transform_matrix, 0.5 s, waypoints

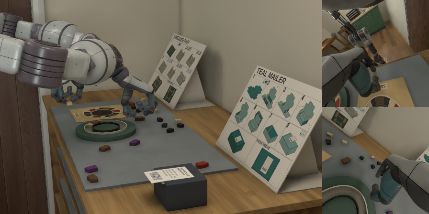R 742 96 956, 0 -4 -100, 97 24 -1, 14, tips 24 34 133, 26 82 136, 9 54 93. L 475 360 953, 1 1 -100, 91 42 2, 6, tips 24 -38 134, 27 -75 136, 9 -55 82. Base. Camera 610 -1756 1506, 11 96 -27, 99 -12 -2
right matrix: -0.239 0.971 0.003 0.742 0.970 0.239 -0.042 0.096 -0.042 -0.007 -0.999 0.956; gripper: 0.014; thumb: 0.024 0.034 0.133; index: 0.026 0.082 0.136; middle: 0.009 0.054 0.093
left matrix: -0.418 0.909 0.014 0.475 0.909 0.417 0.014 0.360 0.007 0.019 -1.000 0.953; gripper: 0.006; thumb: 0.024 -0.038 0.134; index: 0.027 -0.075 0.136; middle: 0.009 -0.055 0.082
base: 0.000 0.000 0.000

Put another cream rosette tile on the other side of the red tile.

right matrix: -0.621 0.783 0.006 0.847 0.783 0.621 0.005 0.067 0.000 0.008 -1.000 0.938
left matrix: -0.858 0.513 0.030 0.530 0.514 0.856 0.053 0.282 0.002 0.061 -0.998 0.959; gripper: 0.000; thumb: 0.025 -0.042 0.132; index: 0.028 -0.071 0.134
